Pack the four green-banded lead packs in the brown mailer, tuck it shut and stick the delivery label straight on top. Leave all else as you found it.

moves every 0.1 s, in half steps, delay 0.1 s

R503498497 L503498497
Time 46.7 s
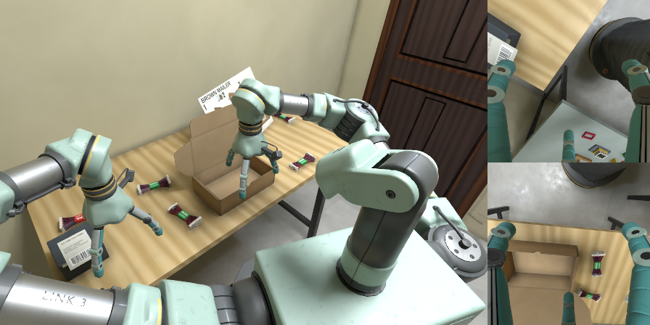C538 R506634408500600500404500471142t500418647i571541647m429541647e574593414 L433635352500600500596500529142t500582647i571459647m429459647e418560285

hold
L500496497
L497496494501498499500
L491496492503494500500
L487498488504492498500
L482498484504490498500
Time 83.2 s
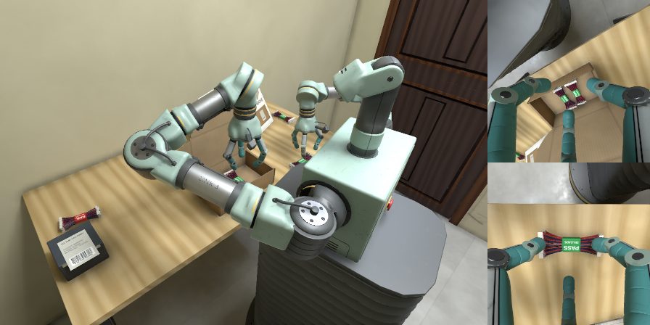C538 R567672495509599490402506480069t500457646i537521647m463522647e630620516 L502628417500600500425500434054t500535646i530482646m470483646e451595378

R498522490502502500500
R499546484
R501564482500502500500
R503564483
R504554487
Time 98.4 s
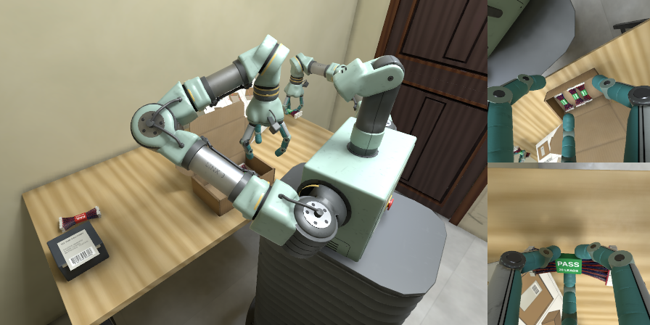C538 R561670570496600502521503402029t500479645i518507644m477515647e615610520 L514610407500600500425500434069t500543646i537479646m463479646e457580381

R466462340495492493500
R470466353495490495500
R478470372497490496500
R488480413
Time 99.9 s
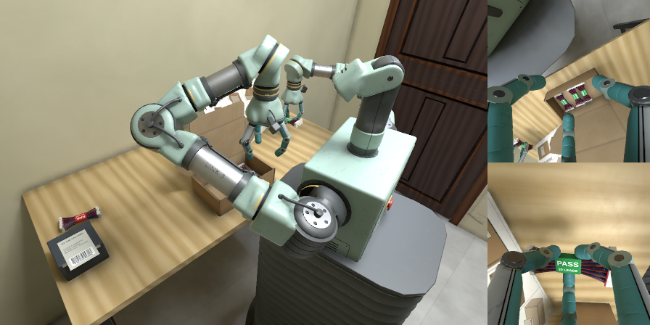C538 R555663540500600500527500404029t500479645i518507644m476514647e622608519 L514610407500600500425500434069t500543646i537479646m463479646e457580381

hold
hold
R499490496e496488501 L501490496e499492496
R499474496e496474501 L501476496e499478496
R499456496e494460501 L501456496e499460496
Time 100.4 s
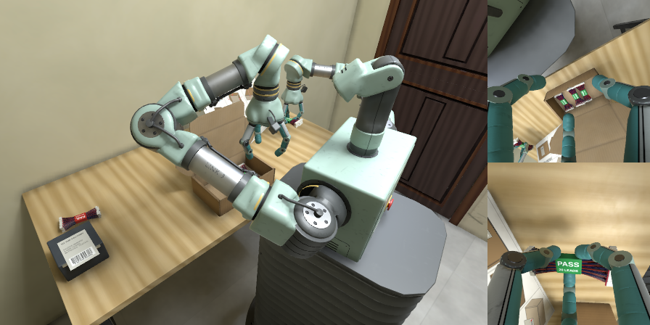C538 R555663540500600500527500404029t500479645i518508644m477515647e622606519 L514610407500600500425500434069t500543646i537479646m463479646e457579380

R501440496e494450501 L501442496e499446496
R502434498e494444501 L501436496e499442496
R502438498e494444501 L502440498e499444496
R502446498e494448501 L500448498e498450498
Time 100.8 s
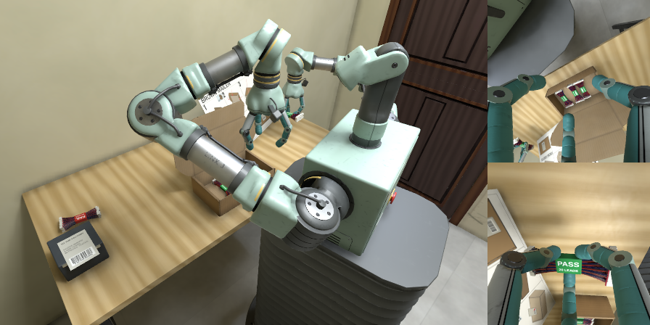C538 R555654540500600500527500404029t500479645i518508644m477515647e622600519 L514602407500600500425500434069t500543646i537479646m463479646e457572380

R500446498e494448501 L500448498e498450498
R500444498e494448501 L499446496e498450498
R500450498e496450501 L501452496e498454500
R501464496e496460501 L501466496e494468503
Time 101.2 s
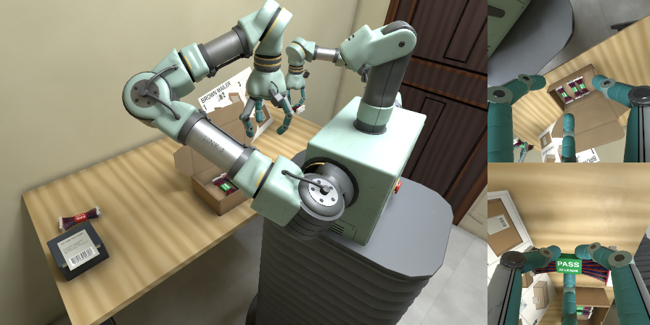C538 R555645540500600500527500404029t500479645i518508644m477515647e622590519 L514592408500600500425500434069t500543646i537479646m463479646e457562380

hold
hold
hold
hold
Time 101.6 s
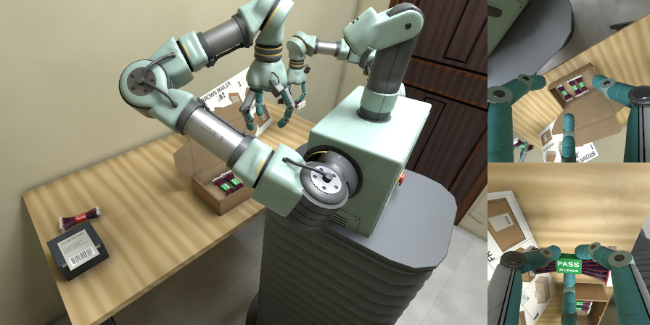C538 R555641540500600500527500404029t500479645i518508644m477515647e622585519 L514589407500600500425500434069t500543646i537479646m463479646e457558381

hold
hold
R485476464500478502500
R466456429499456506500
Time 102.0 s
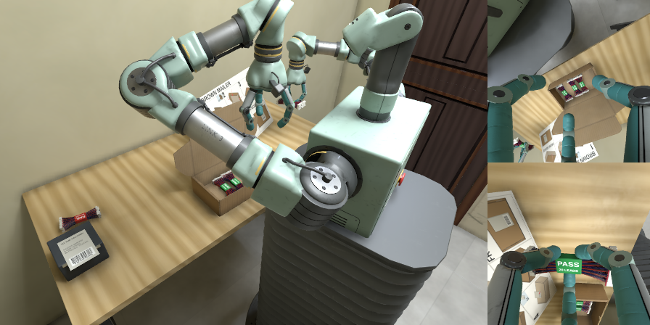C538 R555641539500600500529500404029t500479645i518508644m477515647e622585519 L514588408500600500425500434069t500543646i537479646m463479646e457558381

R446440394500430508500
R436438376498412511500
R433446370498402513500t500505499i493501498m513491495
R433458370499398514500
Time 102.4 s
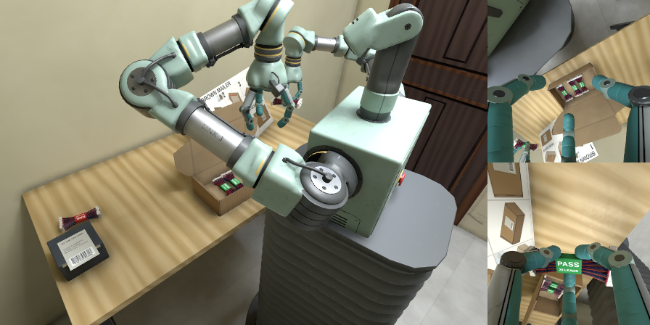C538 R546632523495600498564502423029t500479645i518508644m477515647e619582519 L514588407500600500425500434069t500543646i537479646m463479646e457558380

R436470376501396514500
R437480380503396516500
R437490382503396516500e432482505
R437498382503396518500
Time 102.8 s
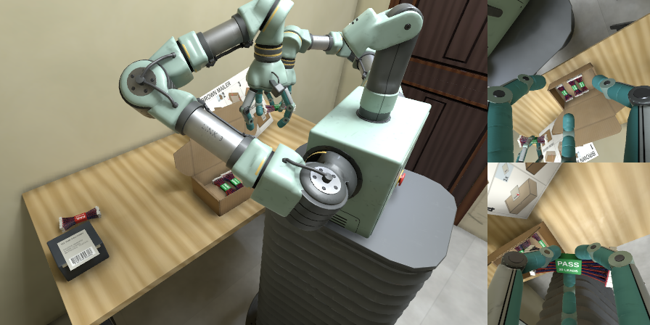C538 R533628500489599494598510482029t500479646i518508644m476515647e607578520 L514588408500600500425500434069t500543646i537479646m463479646e457558381

R436508384506398519500
R434514386508398521500
R431522391508398521500
R427530392508398521500
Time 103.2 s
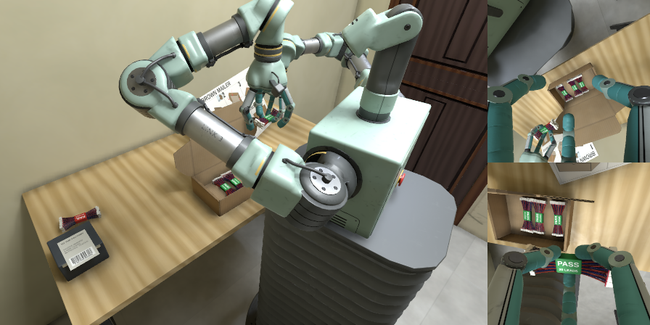C538 R521630480483598489588520542029t500479646i518508644m476515647e592577520 L514588407500600500425500434069t500543646i537479646m463479646e457558381

R421540395510398522500
R417548395511398524500
R411560397513400526500
R404570400513402526500
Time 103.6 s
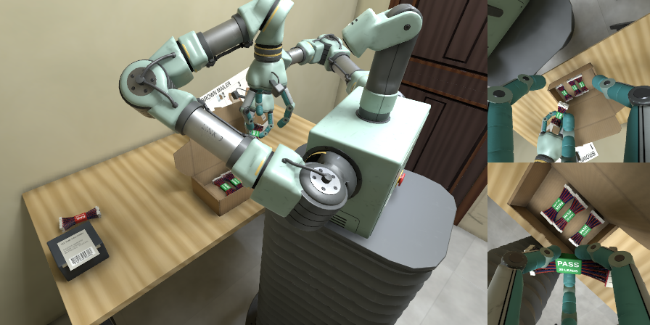C538 R509637465479596484552525582029t500479646i518508644m476515647e578580519 L514588408500600500425500434069t500543646i537479646m463479646e457558381

R399582405513408526500
R396588414513416524500
R405588428510430522500
R418578444510446519500
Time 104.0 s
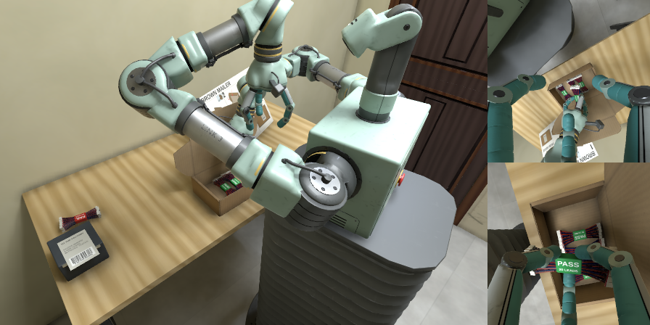C538 R489653447475594478493521598029t500479646i518508644m476515647e553590510 L514588407500600500425500434069t500543646i537479646m463479646e457558381

R449552467506468511500
R477524486503486506500t500505497m514492494
hold
hold
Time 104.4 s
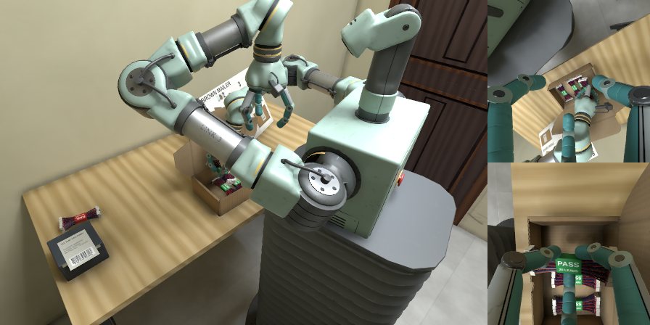C538 R482660443474594477478518596029t500480645i518508644m477515647e547594506 L514588407500600500425500434069t500543646i537479646m463479646e457558381

hold
hold
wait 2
R502498500
hold
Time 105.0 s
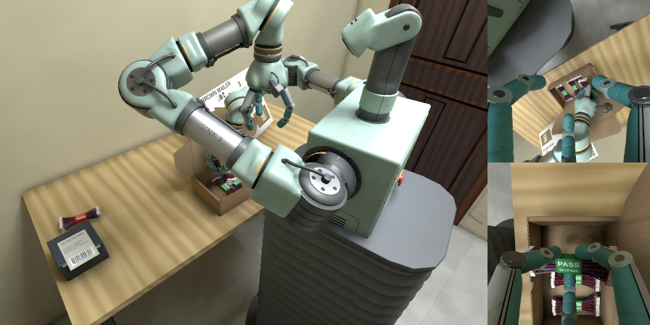C538 R482660443473594477479518596029t500480645i518508644m477515647e547594506 L514588407500600500425500434069t500543646i537479646m463479646e457558381

hold
R493524497
R485554497
R479580496
R477590498
R479584498
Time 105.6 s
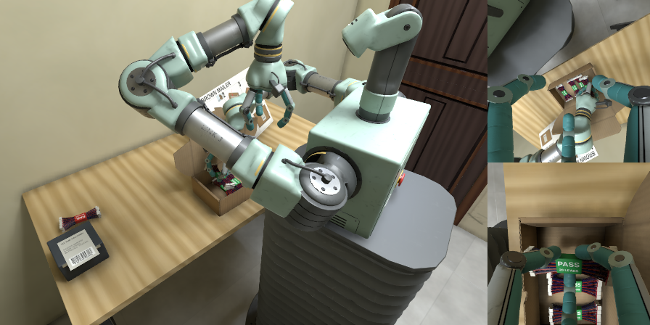C538 R480669443473594477479518596029t500480645i518508644m477515647e545602504 L514588407500600500425500434069t500543646i537479646m463479646e457558381

R483574497
R489556498500500502500t500504499m514491494
R493538497
R498520498
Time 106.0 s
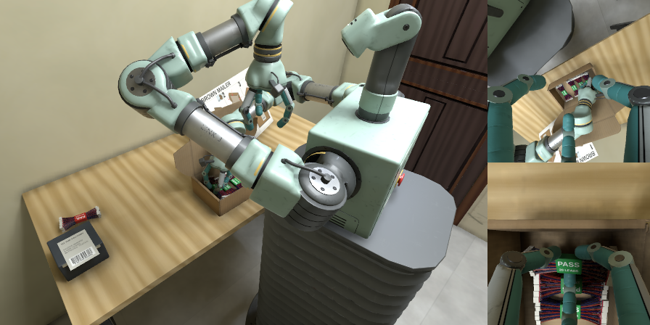C538 R477682443473593477478518596029t500479645i518508644m477515647e544610501 L514588407500600500425500434069t500543646i537479646m463479646e457558381

hold
hold
hold
hold
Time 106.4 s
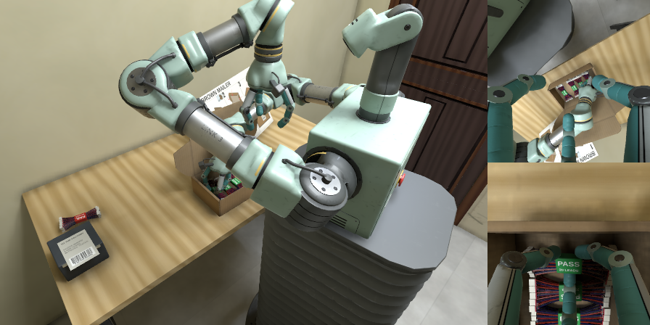C538 R476683443473593477478518596029t500479645i518508644m477515646e543610501 L514588407500600500425500434069t500543646i537479646m463479646e457558381

R502498500
hold
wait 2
R502498500500500500500
hold
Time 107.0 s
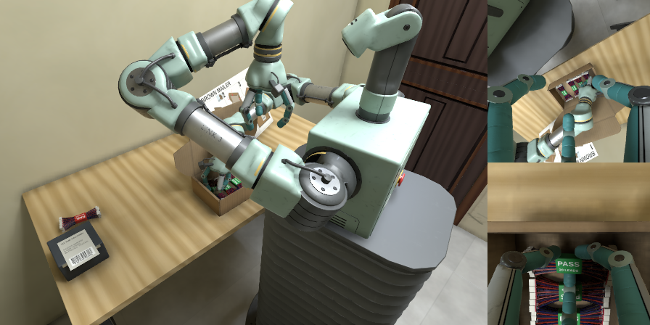C538 R476683443473594477478518596029t500479645i518508644m477515646e543610501 L514588407500600500425500434069t500543646i537479646m463479646e457558381

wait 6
Rt500503499i495501499m511493496
Rt500501500i498500500m504497499
Rt500499500i501500500m499500500
Rt500498500i502501500m498501500
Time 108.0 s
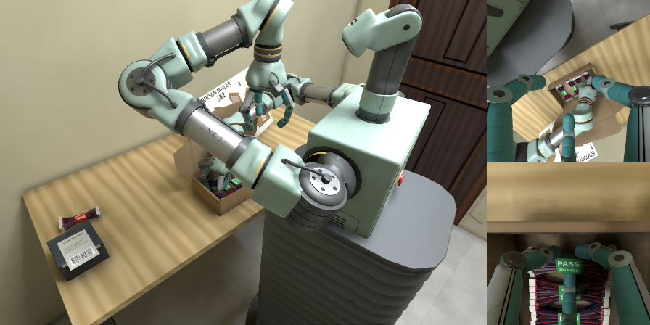C538 R476683443474594477478518596030t500479646i519508645m476515647e543610501 L514588407500600500425500434069t500543646i537479646m463479646e457558381

Rt500497500i503502500m497502500
Rt500496500i504503500m497502500
Rt500489501i509508501m492504500
Rt500487501i510510502m491504500
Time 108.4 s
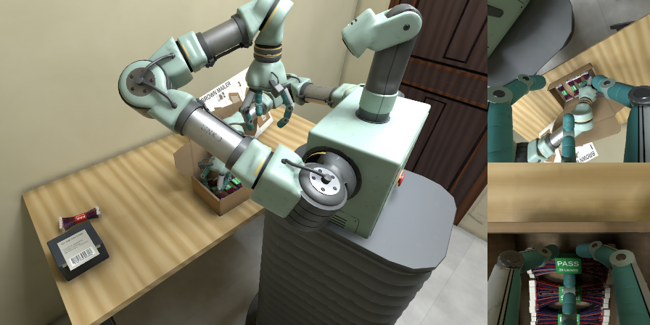C538 R476683443474594477478518596035t500476646i521508645m475516647e543610501 L514588407500600500425500434069t500543646i537479646m463479646e457558381

Rt500491501m490504500
Rt500498500i503503501m491503500
R504494499m492503500
R512464500
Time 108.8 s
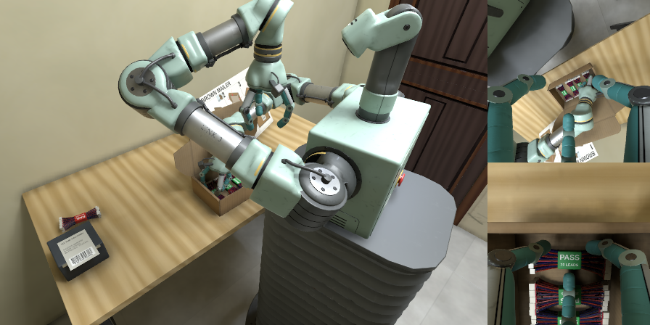C538 R476683443474594477478517596055t500465647i530517647m469518646e543609501 L514588407500600500425500434069t500543646i537479646m463479646e457558381

R522424500m495502501
R529384501m501499501
R535370500m506497500
R545386502505500495500m507497500
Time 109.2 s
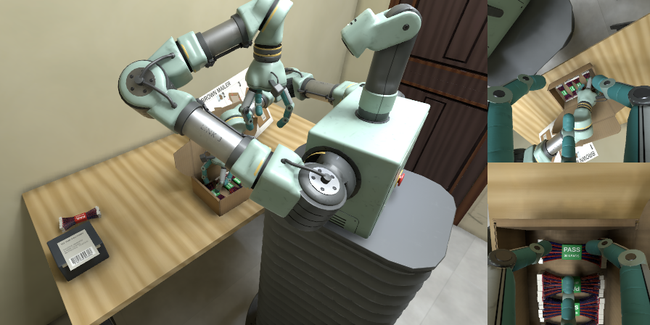C538 R479670443473594477479518596057t500466646i530517647m464520647e546599505 L514588407500600500425500434069t500543646i537479646m463479646e457558381

R558412505510500488500
R586428512520500476500
R611432518526500467500
R622432522532500464500
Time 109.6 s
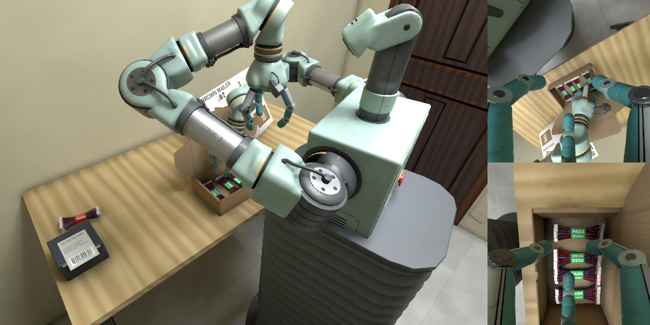C538 R488656445478596482479514597053t500466646i530517647m470517647e548589506 L514588407500600500425500434069t500543646i537479646m463479646e457558381

R614438521530500466500 L504498497
R580456514522500474500
R542476506
R514490501505500493500
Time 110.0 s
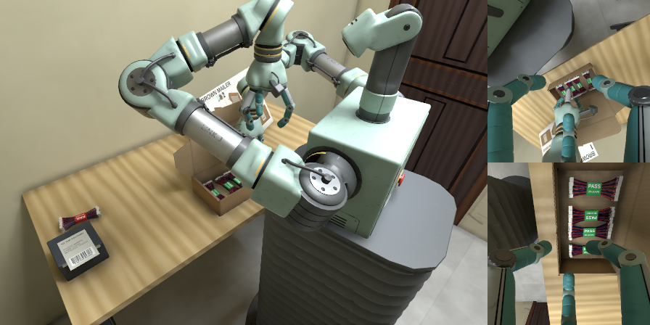C538 R508646449498600499481501598052t500466646i530517647m470517647e549572505 L514588407500600500425500434069t500543646i537479646m463479646e457558381

hold
hold
hold
R502498498 B499503500
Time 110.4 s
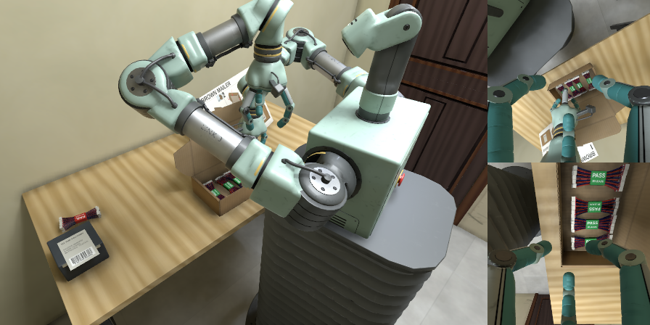C538 R509645449500600500481500598052t500466646i530517647m470517647e549571504 L514588407500600500425500434069t500543646i537479646m463479646e457558381

B497513498
B495527496
B492541494
B489551494
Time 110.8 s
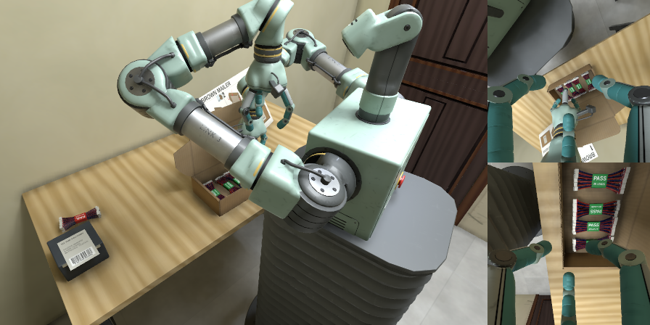C538 R507645444500600500482500598052t500466646i530517647m470517647e545571495 L512588403499600499424499435069t500543646i537479646m463479646e453558372

B488557493
B488557493
B489551493
B491541495
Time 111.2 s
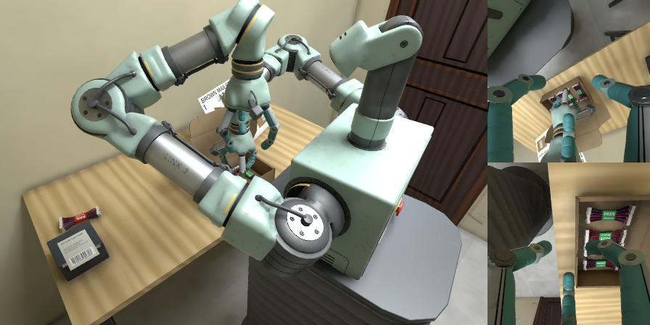C538 R498645424500600501483499599052t500466646i530517647m470517647e539571479 L502588382500600500423500436069t500543646i537479646m463479646e445558358

B495528496
B498514498
hold
hold
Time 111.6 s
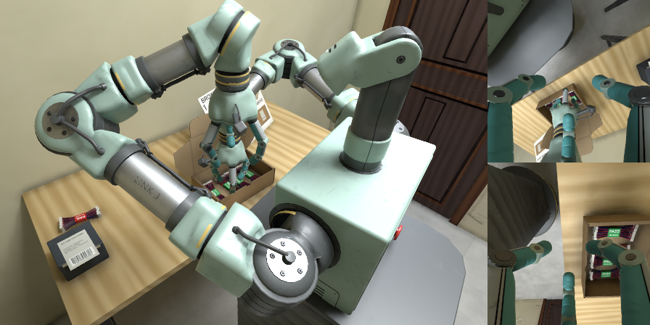C538 R493645413500600501485499599052t500466646i530517647m470517647e536571468 L496588371500600500422500437069t500543646i537479646m463479646e439558348

hold
hold
hold
hold
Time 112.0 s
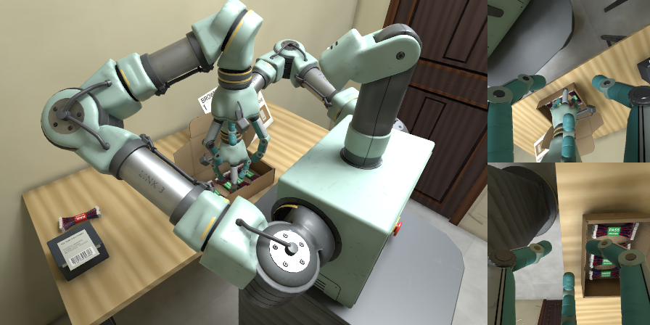C538 R494645415500600500485500599052t500466646i530517647m470517647e535571468 L497588373499600500422499437069t500543646i537479646m463479646e439558348

hold
hold
hold
hold
